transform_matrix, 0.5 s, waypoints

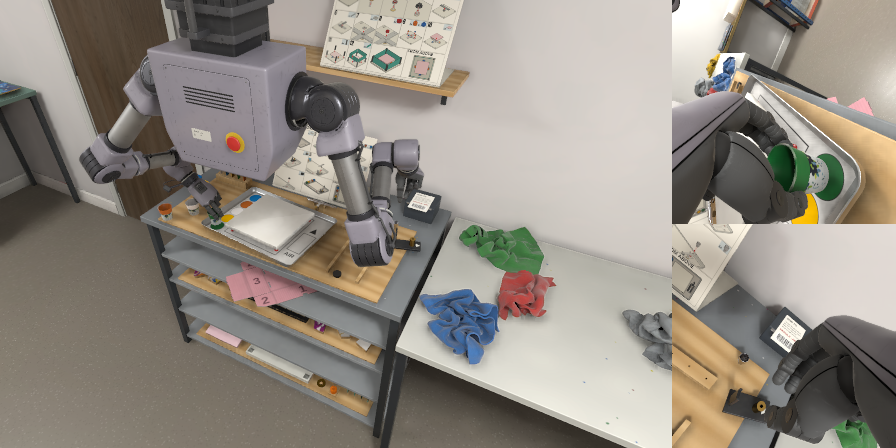R 381 -330 252, -9 0 -100, 100 0 -9, 21, tips 15 29 124, 22 65 125, 5 65 125, -11 40 66, -27 38 59. L 239 337 72, 33 -17 -93, 41 91 -2, 39, tips 15 -20 124, 23 -74 125, 5 -74 125, -12 -43 56, -28 -40 51. Base. Camera -763 -566 1019, 73 30 -61, 39 -92 2
right matrix: -0.001 0.996 -0.091 0.381 1.000 0.002 0.002 -0.330 0.002 -0.091 -0.996 0.252; gripper: 0.021; thumb: 0.015 0.029 0.124; index: 0.022 0.065 0.125; middle: 0.005 0.065 0.125; ring: -0.011 0.040 0.066; little: -0.027 0.038 0.059
left matrix: -0.852 0.407 0.329 0.239 0.370 0.913 -0.169 0.337 -0.370 -0.022 -0.929 0.072; gripper: 0.039; thumb: 0.015 -0.020 0.124; index: 0.023 -0.074 0.125; middle: 0.005 -0.074 0.125; ring: -0.012 -0.043 0.056; little: -0.028 -0.040 0.051
base: 0.000 0.000 0.000

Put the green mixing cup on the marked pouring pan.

right matrix: -0.001 0.996 -0.091 0.381 1.000 0.002 0.003 -0.330 0.004 -0.091 -0.996 0.252; thumb: 0.015 0.028 0.124; index: 0.022 0.066 0.125; middle: 0.005 0.066 0.125; ring: -0.012 0.040 0.066
left matrix: -0.853 0.406 0.329 0.239 0.371 0.914 -0.166 0.337 -0.368 -0.019 -0.930 0.056; gripper: 0.025; thumb: 0.016 -0.030 0.122; index: 0.022 -0.069 0.124; middle: 0.005 -0.067 0.123; little: -0.027 -0.040 0.051
